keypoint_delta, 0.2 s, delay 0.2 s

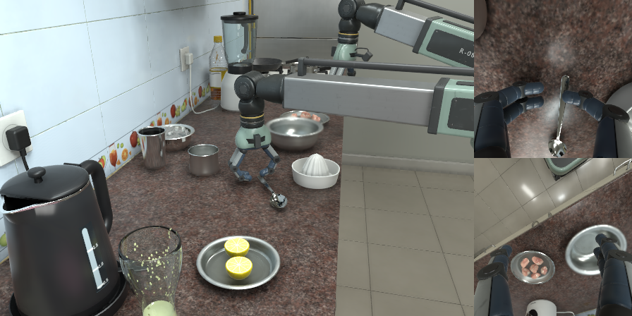R 321 307 1225, -3 100 3, -66 0 -75, 126, tips 0 -75 146, 12 74 147, -12 74 147. L 39 461 930, 5 100 1, 97 -5 25, 24, tips 0 21 129, 12 -20 130, -12 -20 130. Camera 1382, -1 40 92, 100 2 0

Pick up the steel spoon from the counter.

R500500500 L500506500496500499504500501t500499500i500500500m500500500
